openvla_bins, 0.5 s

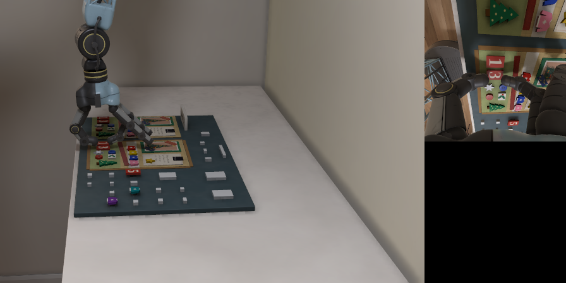R -290 5 1883, 5 93 36, 99 -9 12, 22, tips 0 -24 158, 30 122 159, 0 21 161, -30 121 160. Camera 1542, 3 -94 -34

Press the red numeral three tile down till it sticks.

128 130 129 128 128 128 22 128 127 127 128 128 128 128 127 127 128 127 129
